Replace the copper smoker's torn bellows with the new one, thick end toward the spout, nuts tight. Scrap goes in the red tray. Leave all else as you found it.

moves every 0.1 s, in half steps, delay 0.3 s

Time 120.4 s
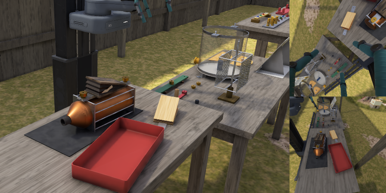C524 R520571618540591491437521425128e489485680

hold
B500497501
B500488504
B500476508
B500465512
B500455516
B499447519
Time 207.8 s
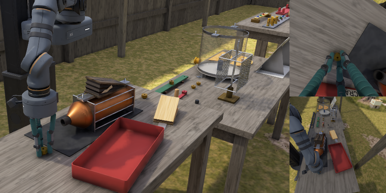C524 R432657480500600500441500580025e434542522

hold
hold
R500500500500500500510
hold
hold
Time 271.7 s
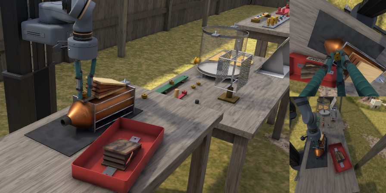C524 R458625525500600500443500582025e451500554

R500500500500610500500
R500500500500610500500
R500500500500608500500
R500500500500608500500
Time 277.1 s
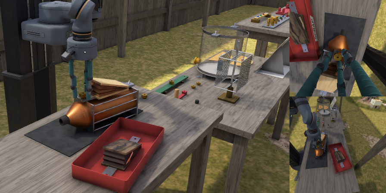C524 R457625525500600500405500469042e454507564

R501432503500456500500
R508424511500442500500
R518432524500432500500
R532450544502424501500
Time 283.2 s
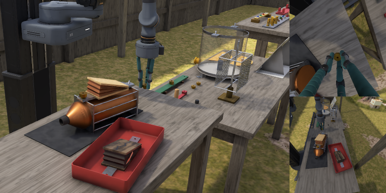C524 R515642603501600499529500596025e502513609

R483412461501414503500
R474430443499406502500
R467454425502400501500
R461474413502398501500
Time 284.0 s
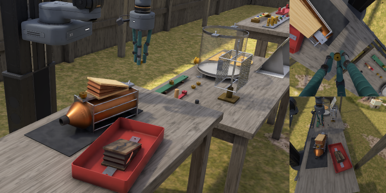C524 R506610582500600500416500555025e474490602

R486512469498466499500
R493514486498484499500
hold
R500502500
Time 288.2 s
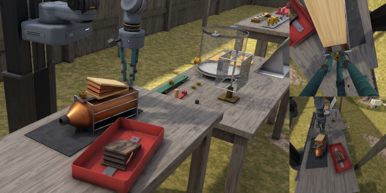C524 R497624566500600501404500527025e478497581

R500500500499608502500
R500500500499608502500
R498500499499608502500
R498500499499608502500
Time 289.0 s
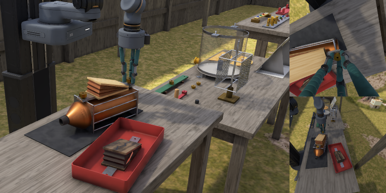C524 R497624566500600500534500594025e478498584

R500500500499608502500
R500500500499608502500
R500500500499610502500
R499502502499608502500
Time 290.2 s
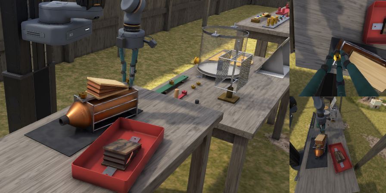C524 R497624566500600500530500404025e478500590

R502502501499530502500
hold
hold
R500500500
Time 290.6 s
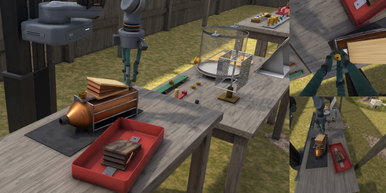C524 R497624566500600500475500403025e478501592

hold
hold
hold
R500500500500500500510
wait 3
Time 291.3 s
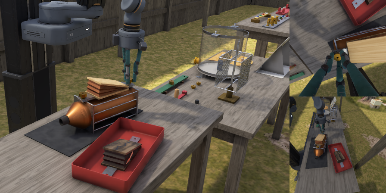C524 R497624566500600500474500403025e478501592

hold
R502500501500486500500
R502502501500466500500
R500502500500432500500
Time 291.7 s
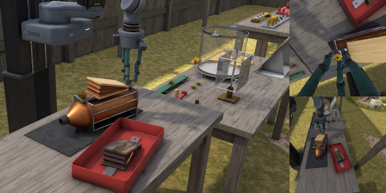C524 R497624566500600500474500404036e478501592

R500500500502402501500
R500500500500388500500
R500500500500384500500
R500500500500384500500
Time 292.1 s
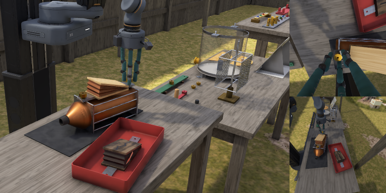C524 R497624566500600500512500401035e478501592

R500500500503384499500
R500500500503384499500
R498500499501384498500
R497500501500384500500
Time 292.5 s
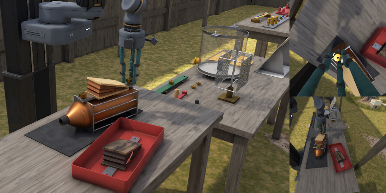C524 R497624566499600500584501446035e479500590

R500500500500384500500
R501500498501384498500
R500500500503384499500
R500500500502384501500
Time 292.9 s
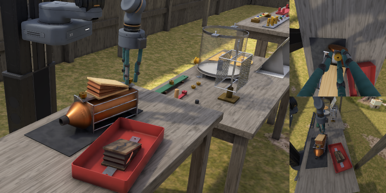C524 R497624566499600500595501532035e479499587

R500500500500384500500
R500500500501384498500
R500500500500386500500
R500500500500386500500
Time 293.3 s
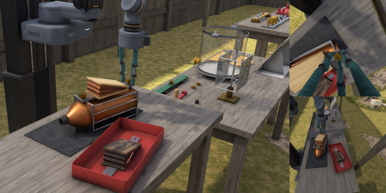C524 R497624566499600500535500594035e479498585

R500500500502384501500
R500498500502382501500
R500498500501386498500
R500500500501408498500
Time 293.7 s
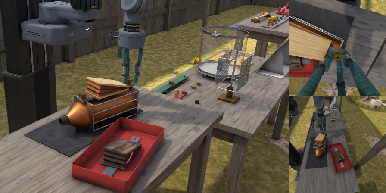C524 R497624566499600500450500586035e478497583

R500500500502438501500
R500500500502468501500
R500500500500490500500
hold
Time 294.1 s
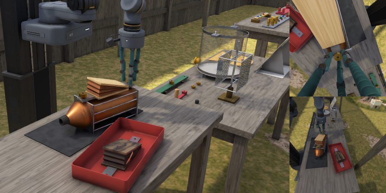C524 R497624566500600500404500528035e478497581

hold
R500500500500500500484
hold
hold
hold
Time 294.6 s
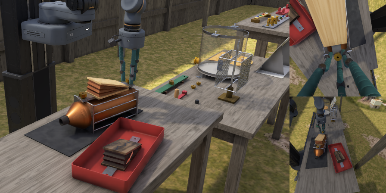C524 R497624566499600500402499519035e477497580

hold
hold
hold
R500500500500500500490
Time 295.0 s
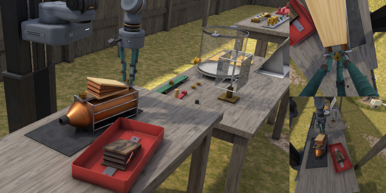C524 R497624566499600500402499519026e477497580

R500500500500510500500
R500500500500536500500
R500500500500564500500
R500500500500588500500
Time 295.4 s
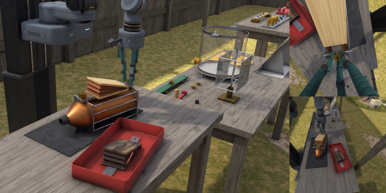C524 R497624566499600500402499519025e477497580

R500500500500604500500
R500500500499608502500
R500500500499608502500
R500500500500608500500
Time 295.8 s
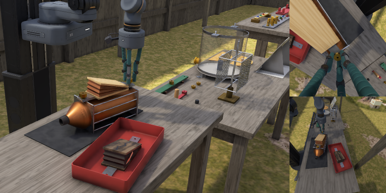C524 R497624566500600500426499568025e478497581

R500500500499608502500
R500500500499608502500
R500500500499610502500
R500500500499608502500
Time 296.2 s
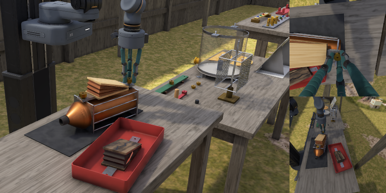C524 R497624566500600501500499600025e478497583

R500500500499608502500
R500500500499608502500
R500500500499608502500
R500500500499610502500
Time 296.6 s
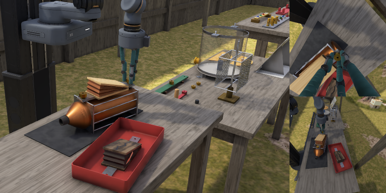C524 R497624566500600501574500567025e479498585

R500500500499608502500
R500500500499608502500
R499500502499610502500
R499500502499610502500
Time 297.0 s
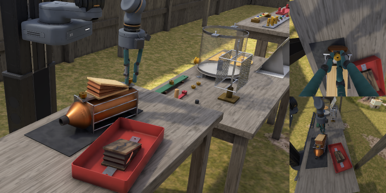C524 R497624566500600500600500490025e479499587

R499500502499608502500
R499500502499608502500
R499500502501608503500
R499500502501608503500
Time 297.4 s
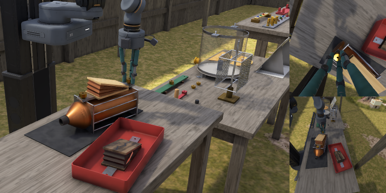C524 R497624566500600500559500420025e478500589

R499500502499602502500
R499500502499590502500
R501500503502568501500
R502500501502534501500
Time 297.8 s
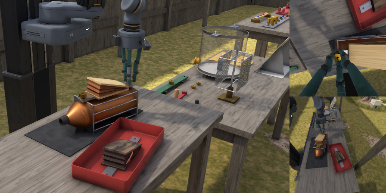C524 R497624566500600500481500402025e478501591

hold
hold
R502500501500500500510
hold
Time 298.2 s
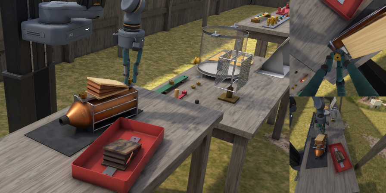C524 R497624566500600500444500417025e478501592

hold
hold
R498500499
R498500499502490501500
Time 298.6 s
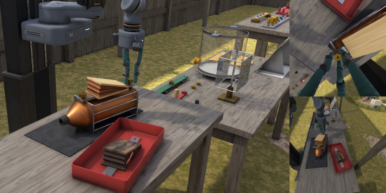C524 R497624566500600500444500417034e478501592

R500500500500476500500
R500500500500442500500
R500500500500406500500
R500500500500388500500
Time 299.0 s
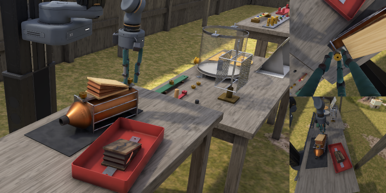C524 R497624566500600500449500414035e478501592

R500500500500384500500
R500500500501384498500
R500500500501384498500
R500500500502384501500
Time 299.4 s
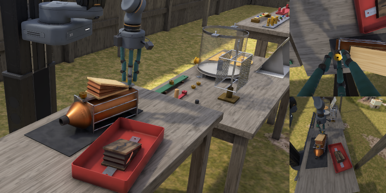C524 R497624566499600500517500401035e478501591

R500500500500382500500
R500502500501384498500
R500500500501384498500
R498500499502384501500
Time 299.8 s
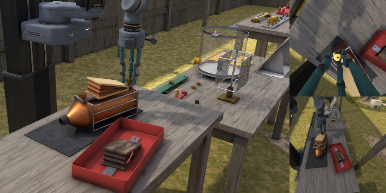C524 R497624566499600500587501451035e479500589

R500500500502384501500
R500500500500382500500
R500500500501384498500
R500500500503384499500
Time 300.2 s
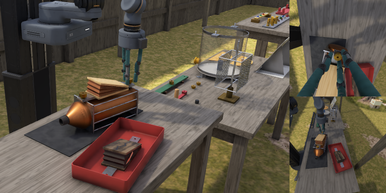C524 R497624566499600500593501537035e479499586

R500500500502386501500
R500500500500384500500
R499500502501384498500
R500500500501384498500
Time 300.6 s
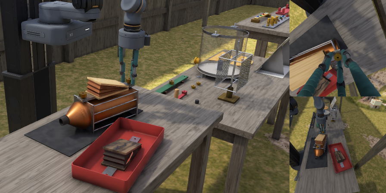C524 R497624566499600500529500596035e479498584

R501500498500384500500
R500500500502384501500
R499500502502386501500
R500500500501414498500
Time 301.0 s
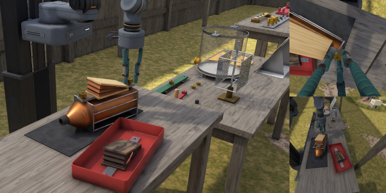C524 R497624566500600500444500583035e478497582

R500500500501450498500
R500500500500478500500
hold
hold
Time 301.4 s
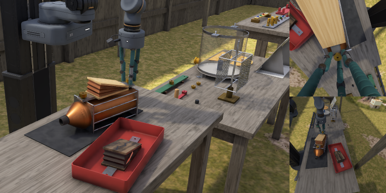C524 R497624566500600500403500525035e477497580

R500500500500500500500
R500500500500500500484
hold
hold
hold
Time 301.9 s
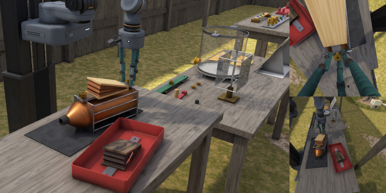C524 R497624566500600500402500519035e477497580

hold
hold
R500500500500502500500
R500500500500522500490
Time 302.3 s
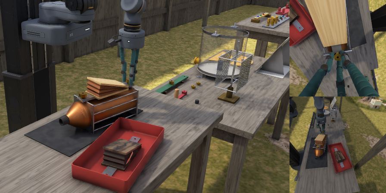C524 R497624566500600500402500519026e477497580

R500500500500550500500
R500500500500578500500e506502511
R500500500500596500500
R499500502499606502500
